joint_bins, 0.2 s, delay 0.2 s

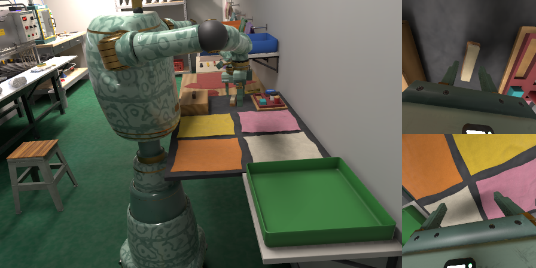R joints 102 7 -107 93 -108 88 -122, 411 19 170, 0 0 -100, 0 100 0, 110. L joints 76 83 -102 111 98 -76 -37, 337 436 50, 0 0 -100, 100 0 0, 46. Torso joints 435. Base. Camera 503 -1197 583, -19 89 -42, 98 18 -7

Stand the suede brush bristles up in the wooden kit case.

128 128 128 128 128 128 128 255 127 127 128 126 127 130 127 108 128 128 128 128
